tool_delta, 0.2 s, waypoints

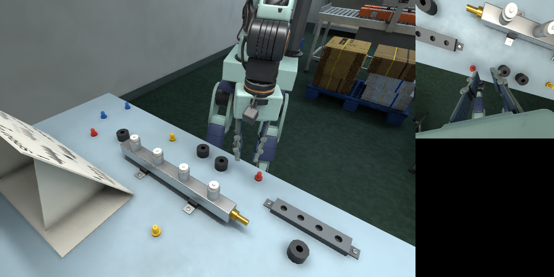R 113 404 439, 0 100 0, -100 0 7, 34. Base. Camera 496, 2 63 77, 100 -3 0

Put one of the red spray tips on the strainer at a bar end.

R503466513501500500500 B500500500
